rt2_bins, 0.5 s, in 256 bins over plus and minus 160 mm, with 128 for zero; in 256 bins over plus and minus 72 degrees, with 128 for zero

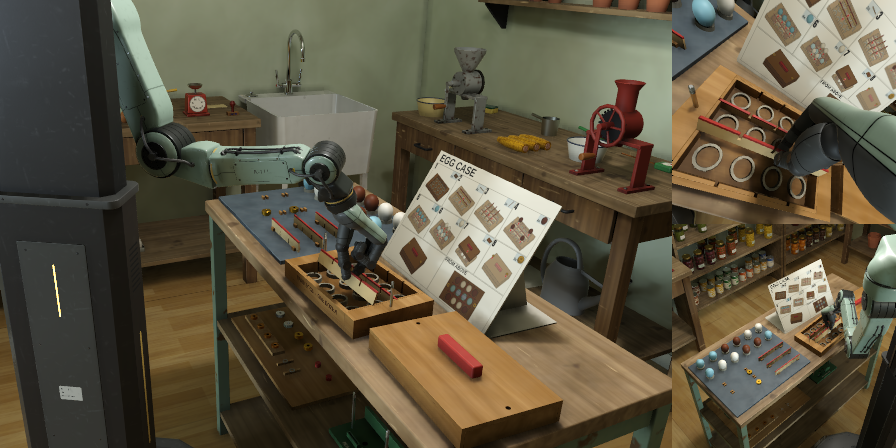R 23 -543 70, -10 19 -98, 39 -90 -22, 0, tips 19 49 148, 22 66 150, 8 54 75, -14 52 67. Base. Camera -1223 -587 674, 93 6 -37, 8 -100 4

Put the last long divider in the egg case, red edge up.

0 125 131 125 111 115 130 255 128 128 128 128 128 128 128 128 128 128 128 128 128 128 128
